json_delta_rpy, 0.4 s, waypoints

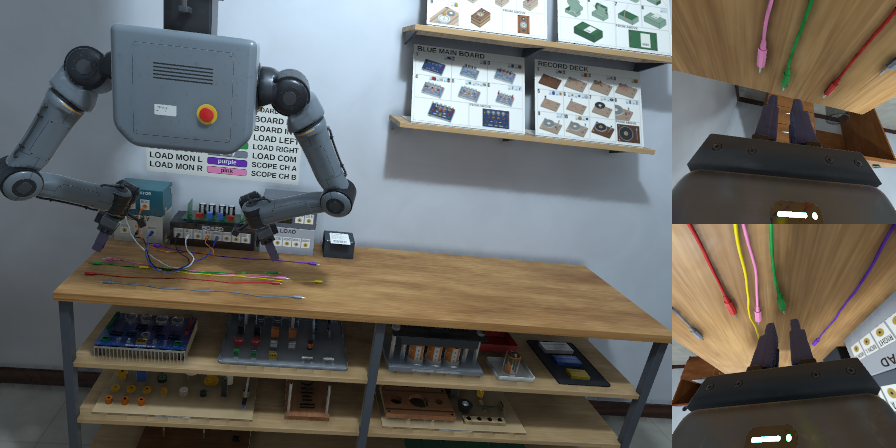R 304 -237 872, 9 -41 -91, 98 22 0, 20. L 281 338 871, -3 42 -91, -100 -7 0, 20. Base. Camera -1291 -240 1549, 94 -12 -32, -9 -99 11

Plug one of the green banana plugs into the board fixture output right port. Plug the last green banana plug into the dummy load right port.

{"right": {"position": {"x": -0.2, "y": 1.4, "z": -56.1}, "rotation": {"roll": 0.0, "pitch": 0.1, "yaw": 0.4}}, "left": {"position": {"x": 1.1, "y": -0.3, "z": -54.9}, "rotation": {"roll": 0.0, "pitch": 0.0, "yaw": -0.2}}, "base": {"forward": 0.1, "left": 0.0, "turn_left": 0.0}}
